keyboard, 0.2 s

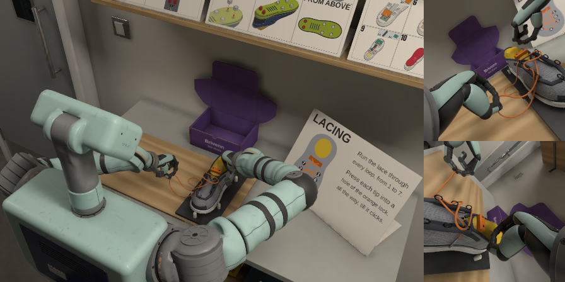R 57 1029 1044, -1 96 28, -49 -25 84, 0, tips 14 35 90, 16 42 91, 5 38 51. L -129 1042 1028, 28 96 1, -46 15 -87, 0, tips 15 -34 91, 16 -43 93, 5 -38 52. Base. Camera 1150, 0 65 76, 100 0 0

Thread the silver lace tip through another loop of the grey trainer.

R> r1 thumb 1 -1 -1 index 0 1 -1 middle 0 -1 4
